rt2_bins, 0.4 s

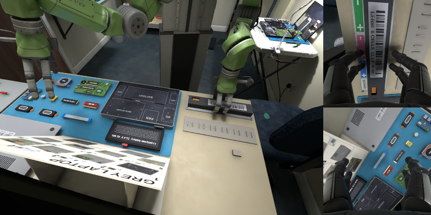R 333 -518 1027, 17 -21 -96, -94 -34 -9, 126, tips 18 -74 147, 18 74 147, -18 74 147, -18 -74 147. L 303 104 852, 8 5 -100, 96 -26 7, 64, tips 18 41 146, 18 -39 147, -18 -39 147, -18 39 147. Base. Camera 720 -175 1337, -64 4 -76, 5 100 1

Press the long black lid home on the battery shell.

0 128 128 128 128 128 128 0 128 128 128 128 128 128 128 128 128 128 128 128 128 128 128 128 128 128 134 128 127 129 128 128 128 128 129 128 128 127 128 128 128 128
